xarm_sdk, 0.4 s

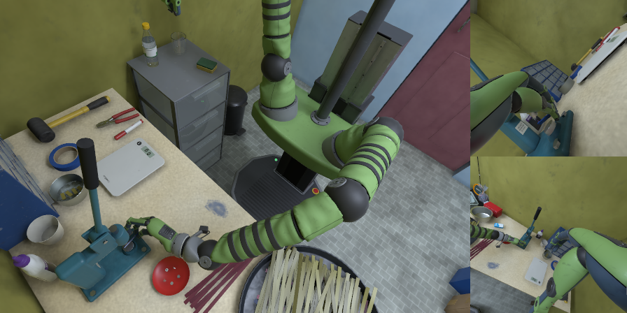R 463 -239 1498, 0 0 -100, 100 0 0, 118, tips 15 -28 141, 23 110 144, 6 110 144. L 832 -119 956, 49 -55 -68, -5 76 -64, 8, tips 23 -36 146, 24 -51 144, 6 -66 144. Camera 862 203 1769, -47 -32 -82, -68 72 10
right.set_servo_cartesian([463.5, -239.4, 1498.1, -179.9, 0.0, 90.0])
right.set_gripper_position(850)
right.move_thumb(15.1, -27.7, 140.8)
right.move_index(23.2, 110.2, 143.8)
right.move_middle(6.2, 110.4, 143.8)
left.set_servo_cartesian([832.4, -119.0, 956.1, -136.7, 20.3, -158.5])
left.set_gripper_position(57)
left.move_thumb(22.8, -35.8, 146.2)
left.move_index(24.0, -51.3, 143.9)
left.move_middle(6.2, -66.1, 144.0)

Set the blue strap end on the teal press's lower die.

right.set_servo_cartesian([463.3, -239.3, 1498.1, -180.0, 0.0, 90.0])
left.set_servo_cartesian([848.8, -117.4, 948.1, -137.0, 19.2, -158.2])
left.set_gripper_position(0)
left.move_thumb(22.9, -39.2, 146.3)
left.move_index(22.7, -46.1, 141.8)
left.move_middle(6.2, -66.3, 144.0)
